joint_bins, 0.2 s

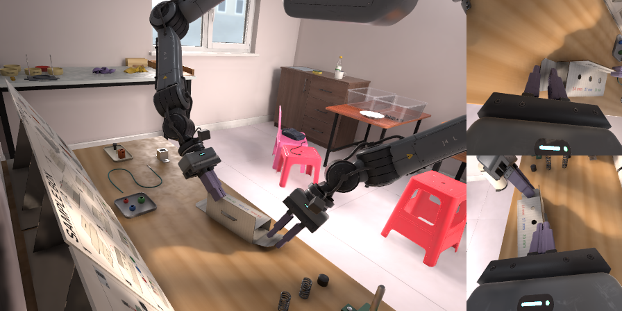R joints 47 38 -102 83 -15 15 -147, 378 -43 880, 1 79 -62, 100 1 2, 1. L joints 0 40 -61 96 4 -29 -104, 341 121 825, 50 -35 -79, 1 -91 41, 20. Torso joints 620. Base. Camera 861 403 1285, -70 -59 -41, -68 73 9

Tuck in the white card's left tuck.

128 128 128 128 128 128 128 0 133 118 118 129 146 91 104 54 128 128 128 128
